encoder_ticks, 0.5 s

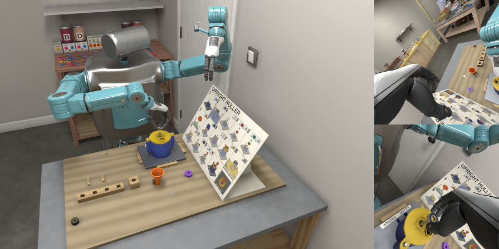R joints 112 16 -86 98 112 -60 -20, 422 76 187, 0 0 -100, -17 98 0, 25, tips 15 25 124, 24 65 125, 6 65 125. L joints 126 41 -50 77 89 -110 11, 520 262 449, 0 1 -100, -86 50 0, 68, tips 15 -5 124, 23 -88 126, 7 -88 125. Torso joints 204. Base. Camera 1429 -210 881, -77 32 -55, 38 93 1
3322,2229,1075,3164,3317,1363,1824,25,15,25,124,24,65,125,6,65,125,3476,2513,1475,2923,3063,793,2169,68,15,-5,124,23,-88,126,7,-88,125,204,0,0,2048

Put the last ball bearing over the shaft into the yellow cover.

3297,2233,1058,3180,3288,1385,1828,10,15,36,122,23,60,124,7,60,124,3476,2513,1475,2923,3063,793,2169,68,15,-5,124,23,-88,126,7,-87,125,204,0,0,2048
